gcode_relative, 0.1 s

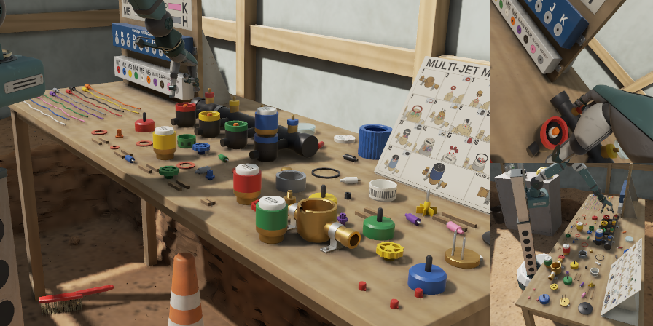R 686 -134 106, 0 0 -100, 97 -23 0, 68, tips 15 -9 124, 15 104 124, 7 43 74. Base. Camera -943 -1023 504, 87 37 -32, 39 -92 1

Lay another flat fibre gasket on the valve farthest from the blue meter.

G91 G1 X0.0 Y0.0 Z0.0 A0.0 B0.0 C0.0 S70.2
